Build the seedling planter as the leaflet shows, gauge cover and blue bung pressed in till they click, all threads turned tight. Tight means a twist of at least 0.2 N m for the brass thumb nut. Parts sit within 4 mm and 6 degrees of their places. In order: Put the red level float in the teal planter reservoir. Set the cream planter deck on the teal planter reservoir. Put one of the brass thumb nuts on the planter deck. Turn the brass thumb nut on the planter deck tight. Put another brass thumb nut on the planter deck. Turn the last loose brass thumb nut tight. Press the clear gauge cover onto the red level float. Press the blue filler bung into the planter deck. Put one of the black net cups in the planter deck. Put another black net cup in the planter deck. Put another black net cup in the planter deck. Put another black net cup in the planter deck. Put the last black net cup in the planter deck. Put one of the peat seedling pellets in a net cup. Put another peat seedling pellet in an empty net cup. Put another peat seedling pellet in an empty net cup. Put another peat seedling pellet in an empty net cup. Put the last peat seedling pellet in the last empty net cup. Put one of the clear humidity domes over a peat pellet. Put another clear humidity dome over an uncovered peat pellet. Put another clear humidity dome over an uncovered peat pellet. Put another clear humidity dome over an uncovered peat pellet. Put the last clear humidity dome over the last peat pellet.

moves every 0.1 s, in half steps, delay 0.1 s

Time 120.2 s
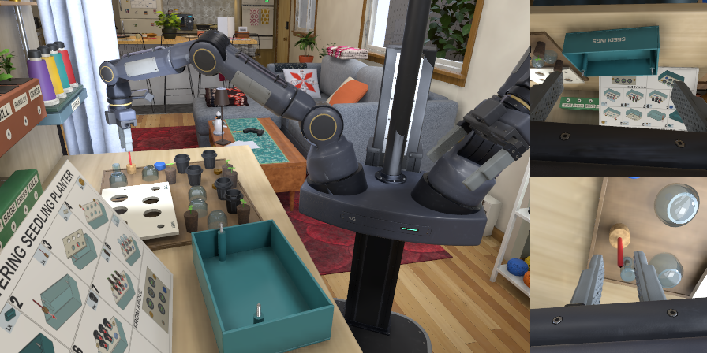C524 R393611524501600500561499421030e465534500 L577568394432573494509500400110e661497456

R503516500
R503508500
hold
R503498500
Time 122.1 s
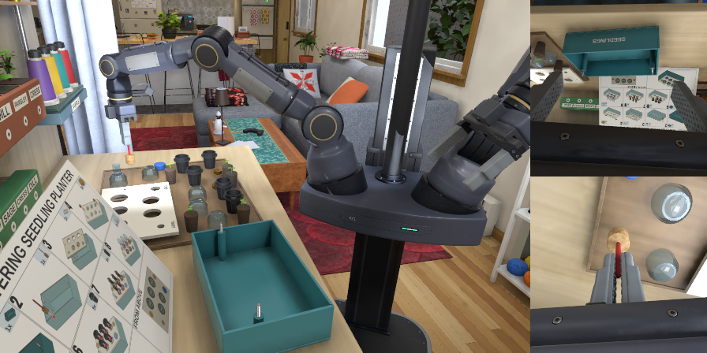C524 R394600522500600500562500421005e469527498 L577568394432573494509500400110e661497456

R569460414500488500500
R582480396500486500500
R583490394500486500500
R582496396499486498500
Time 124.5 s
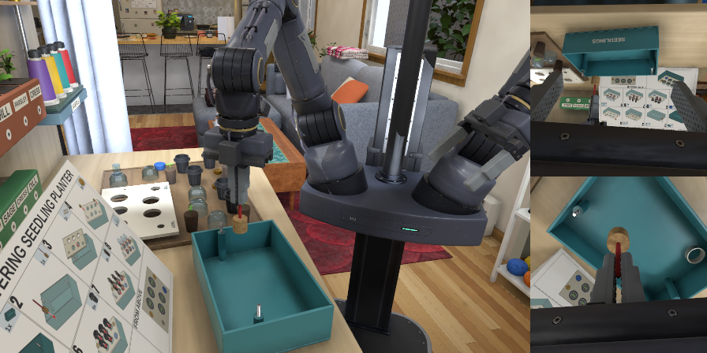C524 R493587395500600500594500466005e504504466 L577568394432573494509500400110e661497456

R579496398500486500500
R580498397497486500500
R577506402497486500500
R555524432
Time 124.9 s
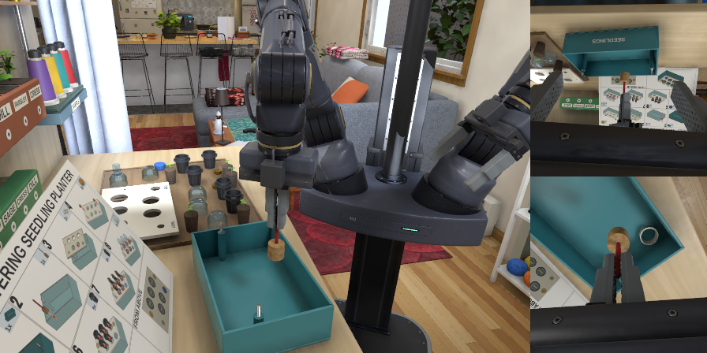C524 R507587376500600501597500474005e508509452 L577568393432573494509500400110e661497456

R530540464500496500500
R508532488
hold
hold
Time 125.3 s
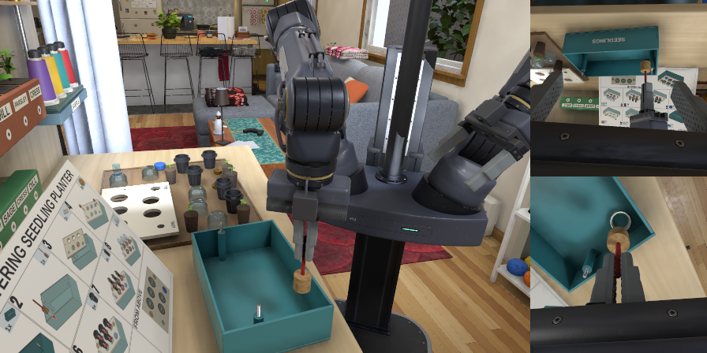C524 R516593366500600500598500478005e512515442 L577568393432573494509500400110e661497456

R500498503
hold
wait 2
R500500506
hold
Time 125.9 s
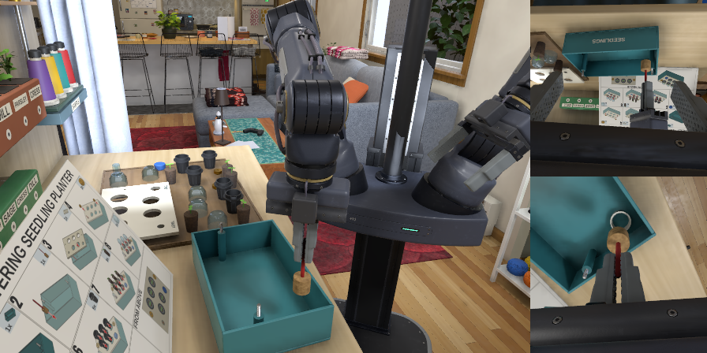C524 R516593366500600500598500478005e512515442 L577568393432573494509500400110e661497456

R500498503
hold
hold
R502526499
R502552496
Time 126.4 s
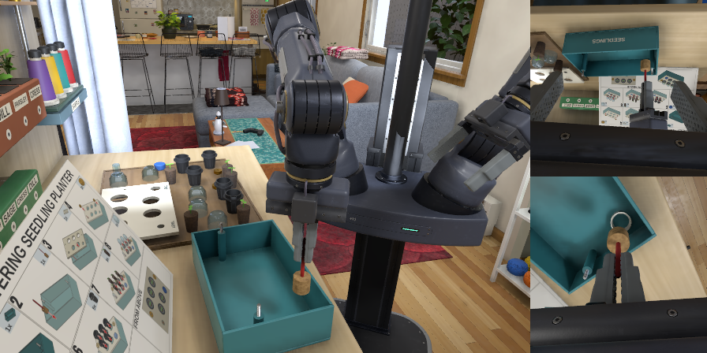C524 R516593366500600500598500478005e512515442 L577568393432573494509500400110e661497456

R500566497
R500560500
R500548503
R500536503
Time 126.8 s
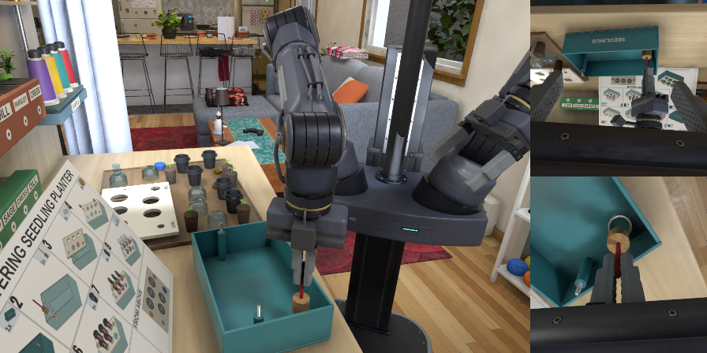C524 R516607365500600500598500478005e511519438 L577568393432573494509500400110e661497456

R500516503
R500506503
hold
hold
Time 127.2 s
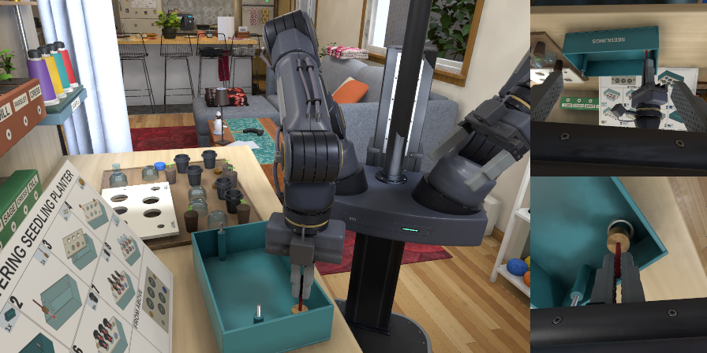C524 R516610365500600500598500478005e511520437 L577568394432573494509500400110e661497456

R501500502
R501504502
R501508502
R501498502
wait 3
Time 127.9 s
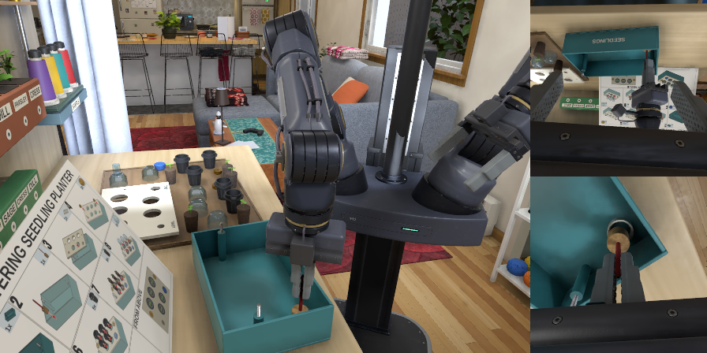C524 R516610365500600500598500478005e511520437 L577568393432573494509500400110e661497456

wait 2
R498500501
R498502501
R497502500
R500502500
R502502499
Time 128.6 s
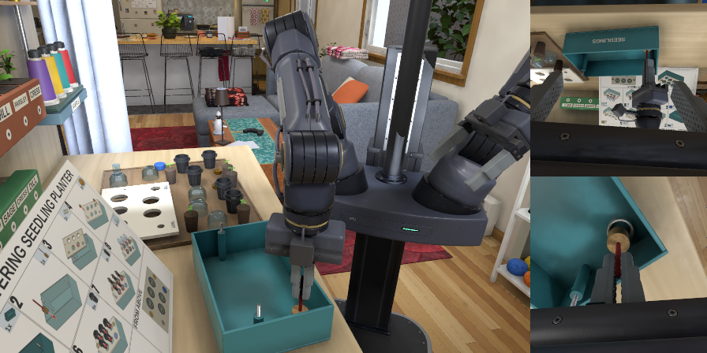C524 R516610365500600500598500478005e511520437 L577568394432573494509500400110e661497456

hold
R503502500
R504502502
R504502505
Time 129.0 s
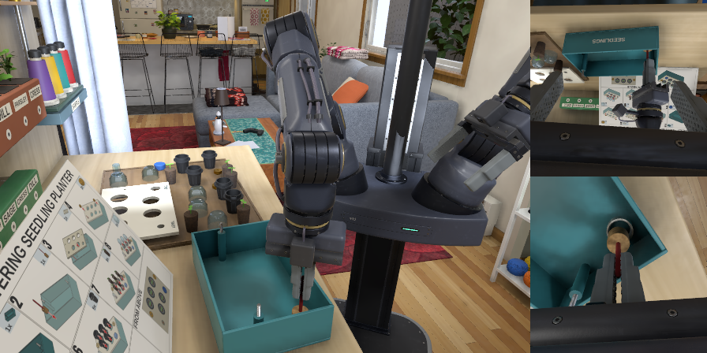C524 R516610365500600500598500478005e512520437 L577568394432573494509500400110e661497456

hold
R502502506
R501502507
R498502507
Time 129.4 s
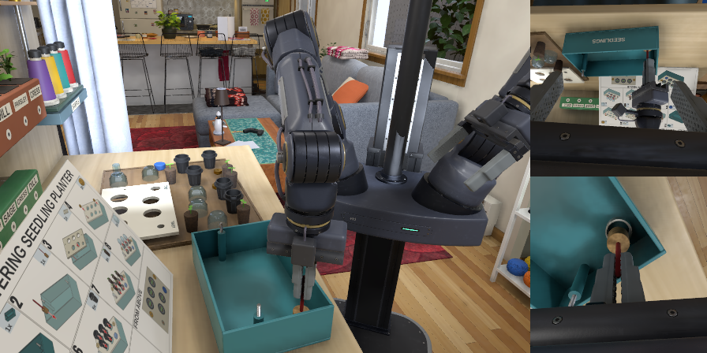C524 R516610365500600500598500478005e512520437 L577568393432573494509500400110e661497456

hold
R495502504
hold
R496502501
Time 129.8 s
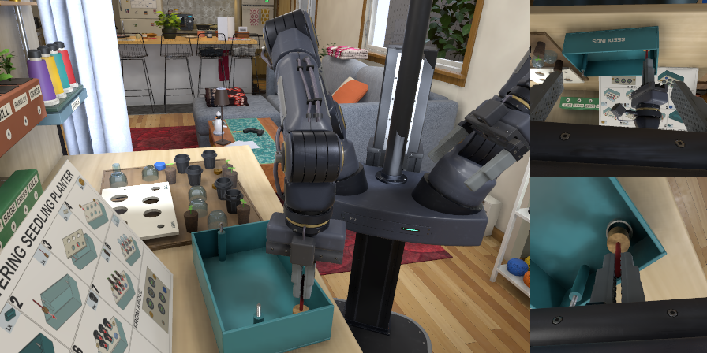C524 R516610365500600500598500478005e511520437 L577568394432573494509500400110e661497456

hold
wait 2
R498506501
R500510500498498501500
R500498503500500500500
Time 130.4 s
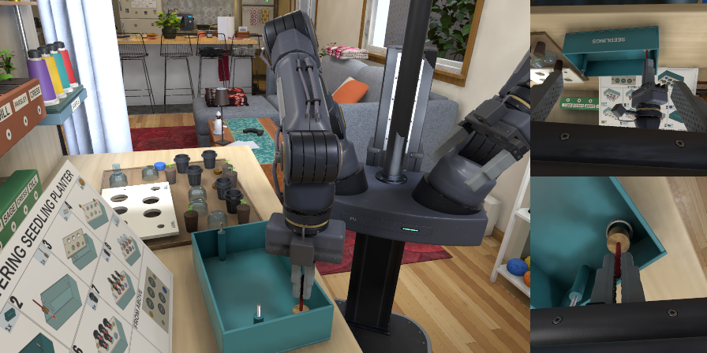C524 R516610365501600500598500478005e511520437 L577568394432573494509500400110e661497456

R498498501500500500500
hold
hold
hold
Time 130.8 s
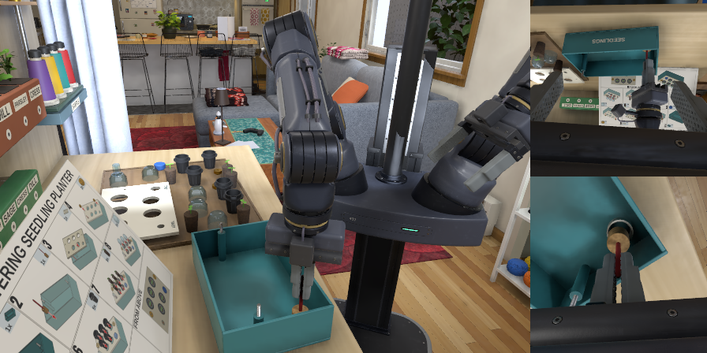C524 R516610365500600500598500479005e511520437 L577568393432573494509500400110e661498456

hold
R498500501498500501500
R496502501
R497502500
R499502498
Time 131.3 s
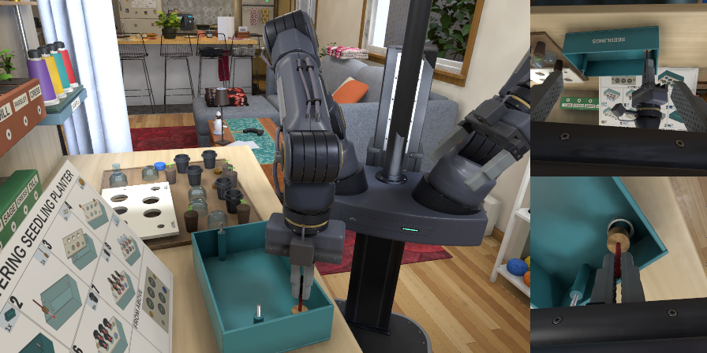C524 R515610365500600500598500479005e511520437 L577568394432573494509500400110e661497456

R502502499
R504502499
R506502500
R505502503
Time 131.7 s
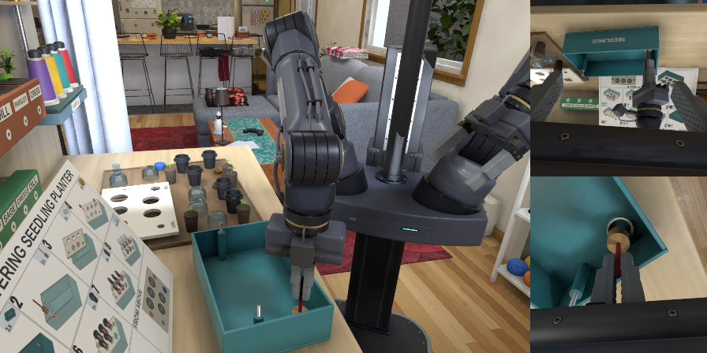C524 R516610364500600500598500479005e512520437 L577568394432573494509500400110e661497456

R505502506
R504502507
R502502509
R499502508
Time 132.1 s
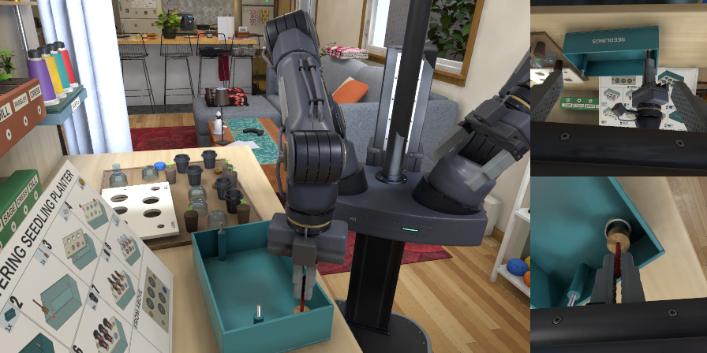C524 R516610365500600499598500478005e512520437 L577568393432573494509500400110e661497456

R497502508
R494502505
hold
R494498500
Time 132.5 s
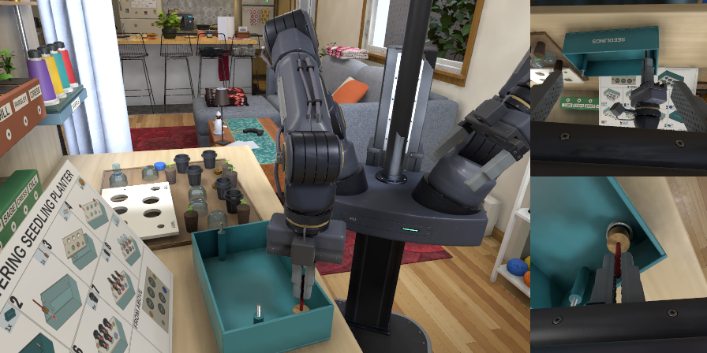C524 R516611366501600500598499479005e511520437 L577568393432573494509500400110e661497456

R493498498
R495498497
R495500497
hold
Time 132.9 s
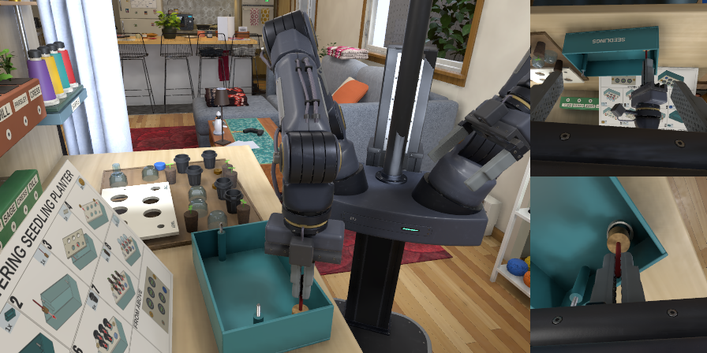C524 R516610366501600501598499479005e511520437 L577568394432573494509500400110e661497456

hold
R497502500
R498506501
R501510502
R498498501500500500500
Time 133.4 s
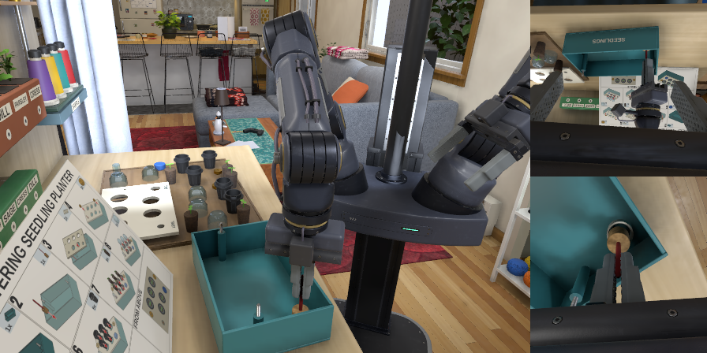C524 R516610366501600500598500479005e511520437 L577568394432573494509500400110e661497456

R498498501500500500500
R498496501498500501500
hold
hold
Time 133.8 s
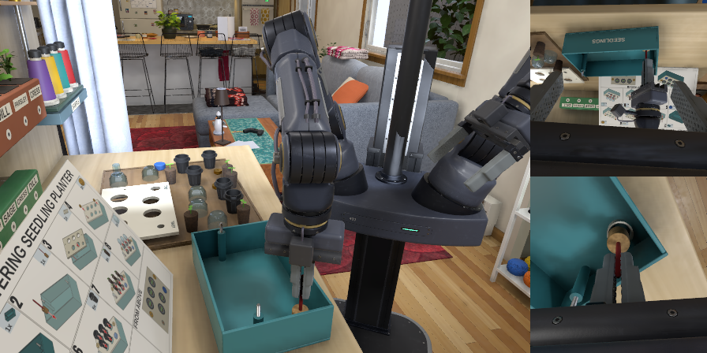C524 R516610365501600501598500479005e511520437 L577568393432573494509500400110e661497456

hold
R497500500498500501500
R497502500
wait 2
R499502498
hold
R502502499
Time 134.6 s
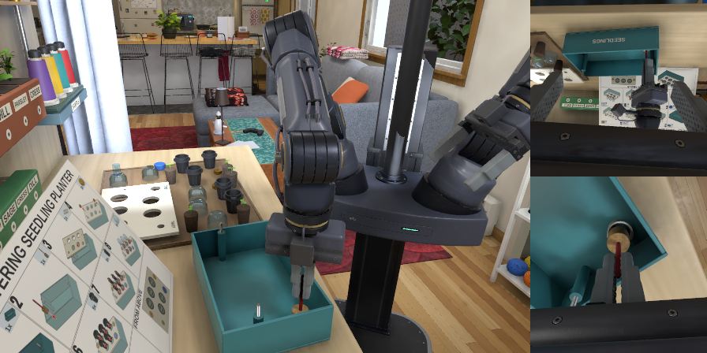C524 R516610365500600501598500479005e511520437 L577568394432573494509500400110e661497456

hold
R501502502
hold
R500502503
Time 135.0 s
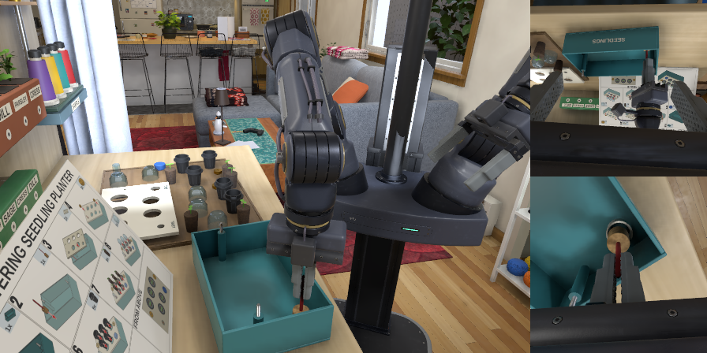C524 R516610365500600500598500479005e512520437 L577568393432573494509500400110e661497456

R498502504
hold
hold
R497502503
R496502501
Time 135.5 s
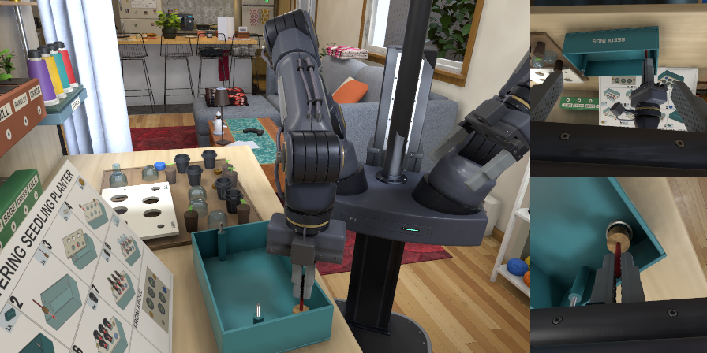C524 R516611366500600500598500479005e511520437 L577568393432573494509500400110e661497456

hold
R494502500
hold
hold
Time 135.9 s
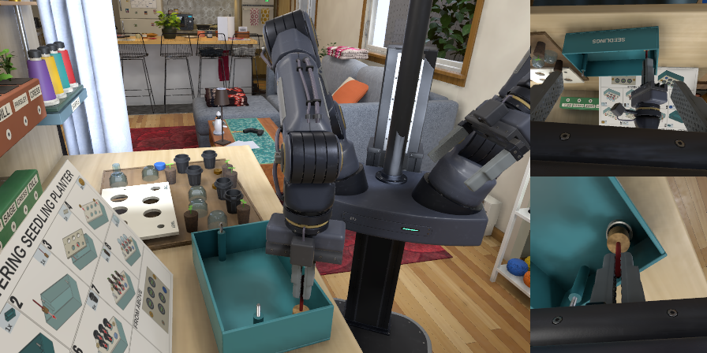C524 R516610365501600500598499479005e511520437 L577568394432573494509500400110e661497456

hold
R497504500
R498508501497500503500
R498512501
R498498501500500500500
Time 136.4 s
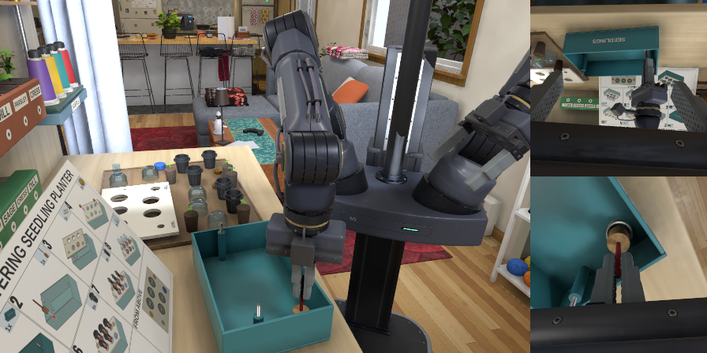C524 R516611366500600500598500479005e511520437 L577568394432573494509500400110e661497456

R497494500500500500500
hold
hold
hold
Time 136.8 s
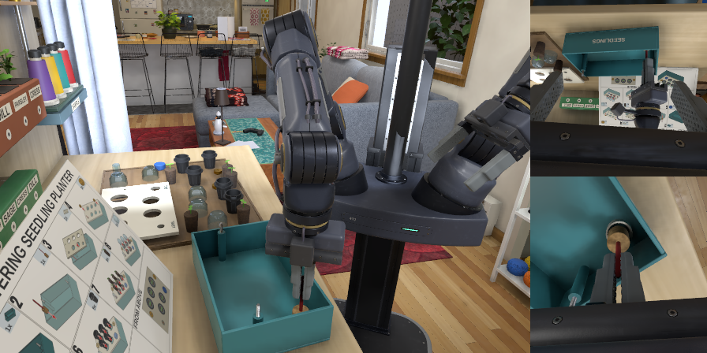C524 R516611365500600500598500479005e511520437 L577568393432573494509500400110e661497456

hold
R500498500498500501500
R501498502495500504500
R501498504
R502498506494500502500
R502500506494500502500
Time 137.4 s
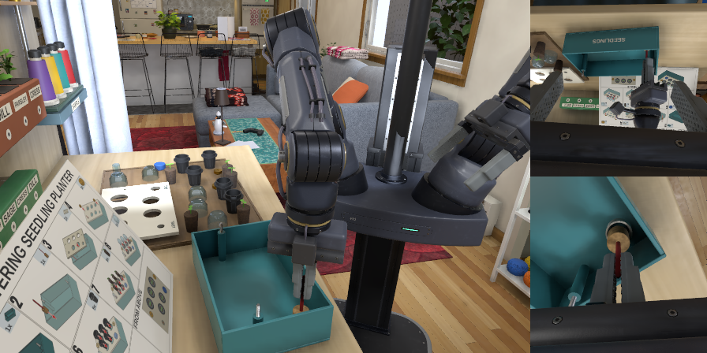C524 R516610365499600498598501479005e512519438 L577568394432573494509500400110e661497456

R501504504
R500508503
R501510502
R498512501
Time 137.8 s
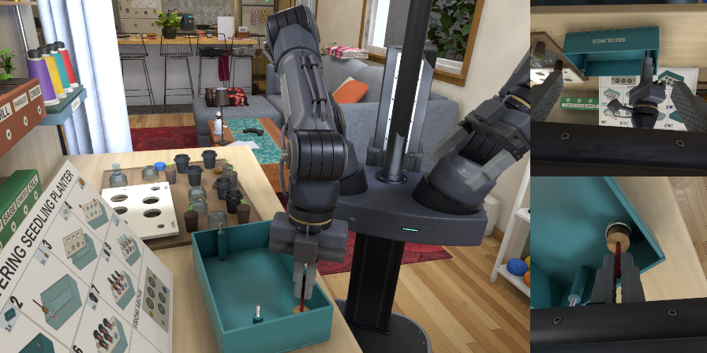C524 R517611366498600496598501479005e512518439 L577568394432573494509500400110e661497456

R498510501
R498508501
hold
R500498503500500500500
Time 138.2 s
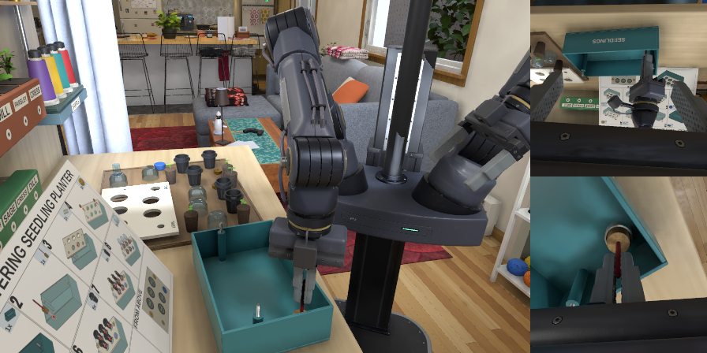C524 R516614366498600496598501479005e512519438 L577568393432573494509500400110e661497456

hold
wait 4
R500498500500500500521
R500500500498500501500
hold
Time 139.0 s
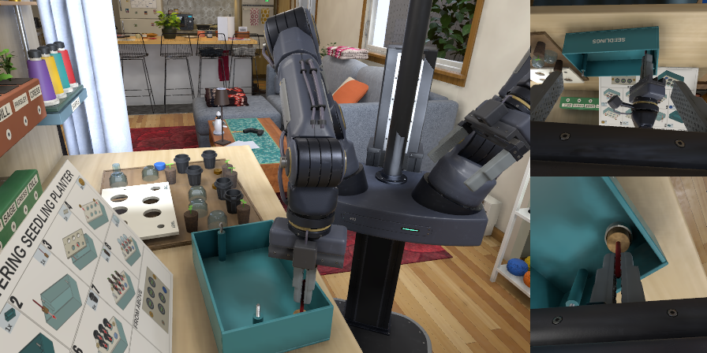C524 R516614366498600496598501479007e512519438 L577568394432573494509500400110e661497456

hold
hold
hold
R500498503
R500476503
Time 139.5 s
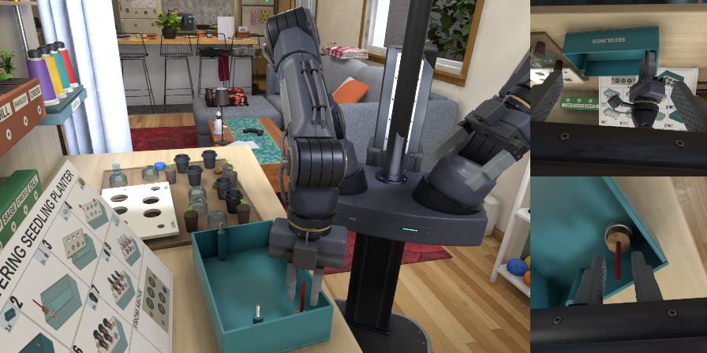C524 R516614366498600495598501479026e512519438 L577568393432573494509500400110e661497456

R498446504500500500534
R484426521500506500500
R458428549502514499500
R432452574500522497500
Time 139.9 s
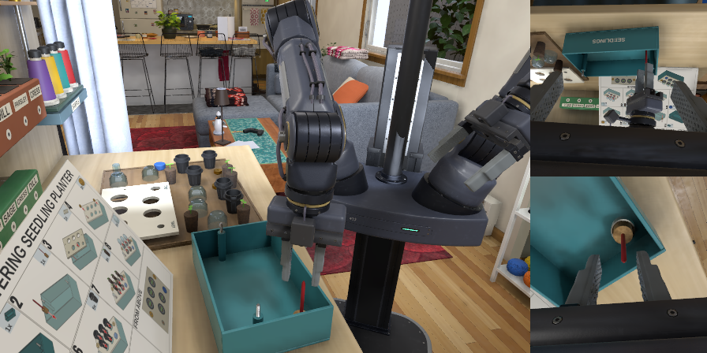C524 R513601370498600496597501474050e511513446 L577568393432573494509500400110e661497456

R417482590500528497500
R409504599502532499500
R409510602502532499500
R410508601502530499500
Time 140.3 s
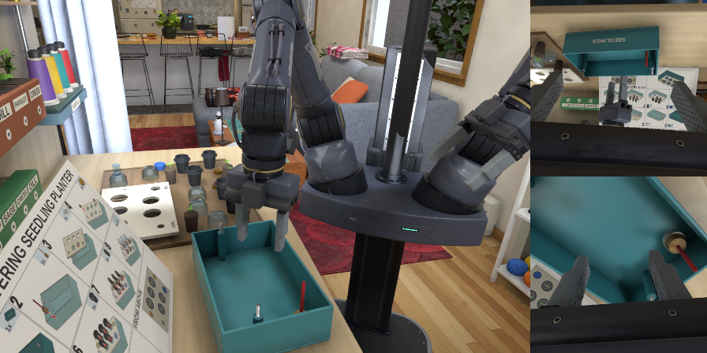C524 R494600389498600496589500455060e504506461 L577568394432573494509500400110e661497456

R409508602502530499500
R410508601502530499500
R410508601502530499500
R407508601502532499500
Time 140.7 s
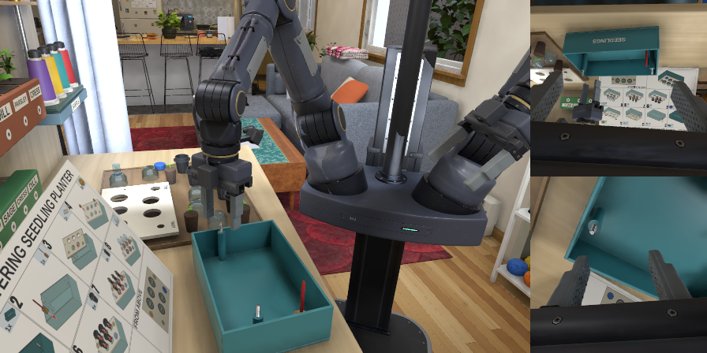C524 R475602410499600497577499436060e501503474 L577568394432573494509500400110e661497456

R407508601502532499500
R410508601503530500500
R412508600503530500500
R410508601500532500500
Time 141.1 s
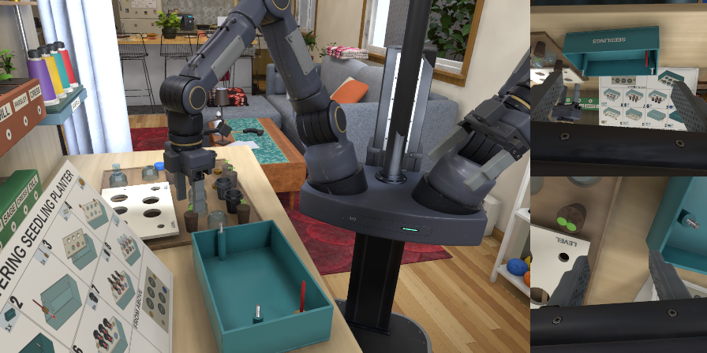C524 R456604430499600499561499421060e498503482 L577568394432573494509500400110e661497456

R410508601500532500500
R410508601503530500500
R412508597503528500500
R421508586501526502500
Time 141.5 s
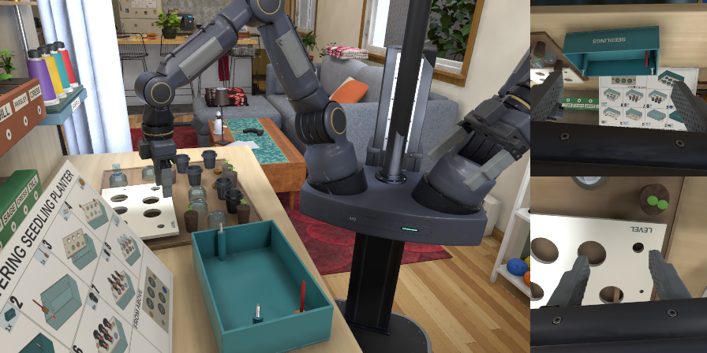C524 R436606450500600500542500409060e494505484 L577568394432573494509500400110e661497456

R439506571500522500500
R463502545500514500500
hold
hold
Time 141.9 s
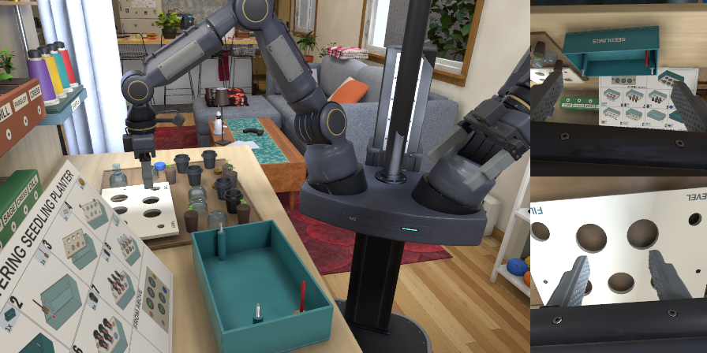C524 R427607460500600500532500405060e490507484 L577568394432573494509500400110e661497456

R503498500
hold
R503514503
R503536503
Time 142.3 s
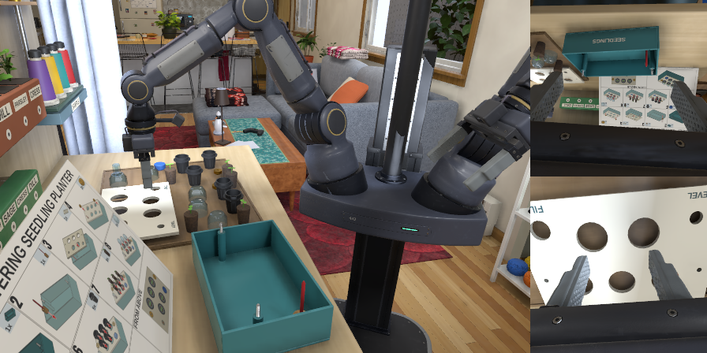C524 R427607460499600500532500405060e490507484 L577568394432573494509500400110e661497456

R503556503
R501564502
R503558500
R501542502
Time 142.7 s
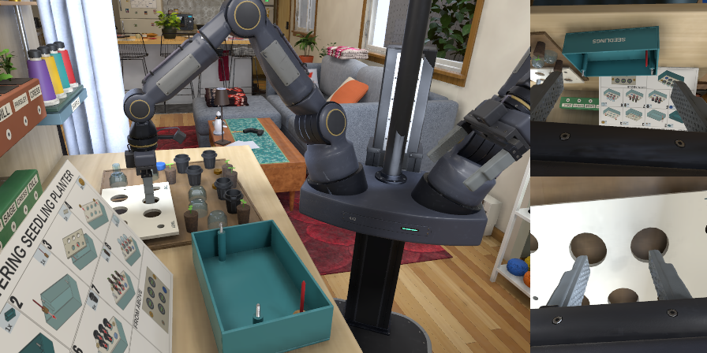C524 R427620460500600500532500405060e485512481 L577568394432573494509500400110e661497456

R503530503
R503522503
R503516500
hold
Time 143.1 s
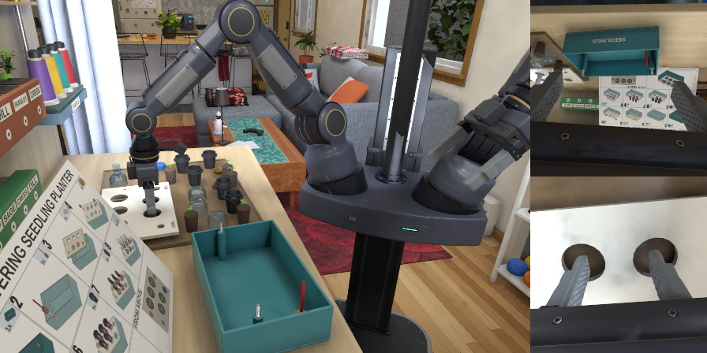C524 R427626460500600500532500405060e482514479 L577568394432573494509500400110e661497456

hold
R503496503500500500460
R503498503500500500460
R501498502500500500460
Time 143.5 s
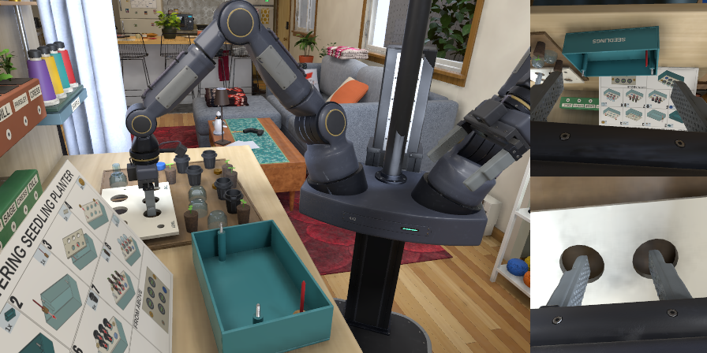C524 R427626460500600500532500405060e482514479 L577568394432573494509500400110e661497456

hold
R501498502500500500460
R503498503500500500460
hold
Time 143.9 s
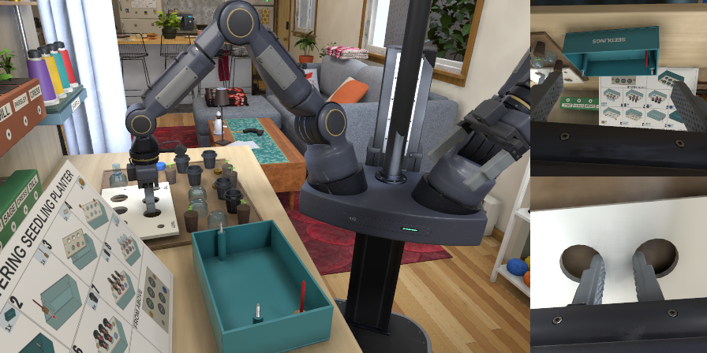C524 R427626460500600500532500405027e482514479 L577568394432573494509500400110e661497456

hold
R503498500
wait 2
R501492502
R501466502
R501434502
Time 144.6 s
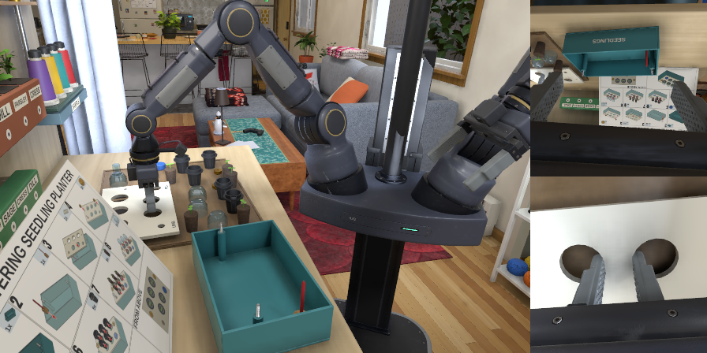C524 R428625461500600500532500405027e482514479 L577568394432573494509500400110e661497456

R504408499
R512396495
R541418483
R574452473
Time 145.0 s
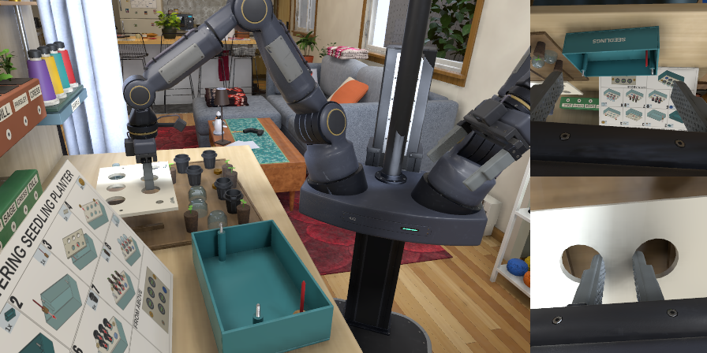C524 R429607460500600500532500405027e490508484 L577568394432573494509500400110e661497456

R597478462
R601488461
R601494458
R601496455
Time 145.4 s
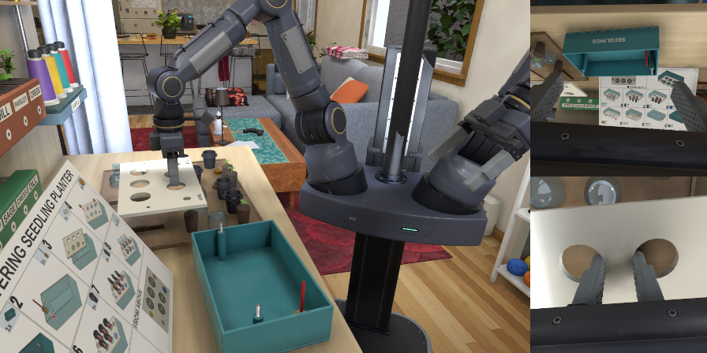C524 R451603451499600500532500405027e501500491 L577568394432574494509500400110e661497456

R596494449500498500500
R591494443
R586494434
R581494428
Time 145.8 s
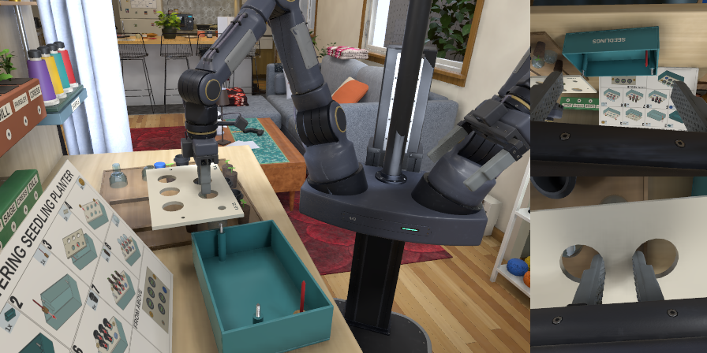C524 R470603439499600501533501406027e505499493 L577568394432573494509500400110e661497456

R577494421
R570494419
R567496416498498501500
R563496414
